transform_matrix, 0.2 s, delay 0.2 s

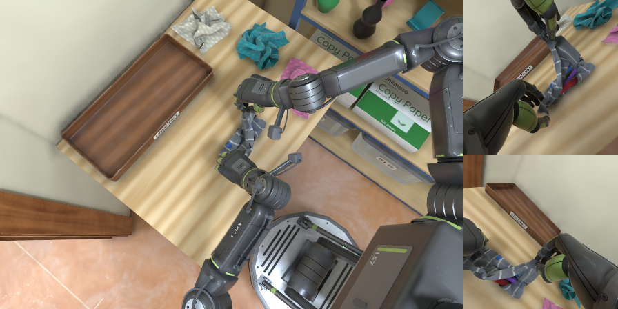R 531 -198 149, 7 1 -100, 99 14 8, 0, tips 16 43 121, 21 56 124, 4 56 123, -13 54 121, -27 56 109. L 464 -67 73, 5 0 -100, -98 21 -4, 30, tips 14 -24 125, 21 -69 125, 4 -69 125, -12 -70 122, -28 -72 110. Base. Camera 375 97 933, 14 -21 -97, -81 -59 1
right matrix: -0.140 0.987 0.074 0.531 0.990 0.140 0.010 -0.198 0.000 0.075 -0.997 0.149; gripper: 0.000; thumb: 0.016 0.043 0.121; index: 0.021 0.056 0.124; middle: 0.004 0.056 0.123; ring: -0.013 0.054 0.121; little: -0.027 0.056 0.109
left matrix: -0.208 -0.977 0.045 0.464 -0.978 0.208 0.000 -0.067 -0.009 -0.044 -0.999 0.073; gripper: 0.030; thumb: 0.014 -0.024 0.125; index: 0.021 -0.069 0.125; middle: 0.004 -0.069 0.125; ring: -0.012 -0.070 0.122; little: -0.028 -0.072 0.110
base: 0.000 0.000 0.000

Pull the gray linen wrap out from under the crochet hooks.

right thumb: 0.016 0.047 0.120; index: 0.021 0.052 0.123; middle: 0.004 0.056 0.124
left matrix: -0.208 -0.977 0.045 0.464 -0.978 0.208 -0.001 -0.067 -0.009 -0.044 -0.999 0.073; gripper: 0.024; thumb: 0.015 -0.027 0.125; index: 0.021 -0.067 0.125; middle: 0.004 -0.067 0.125; ring: -0.012 -0.067 0.122; little: -0.028 -0.069 0.110
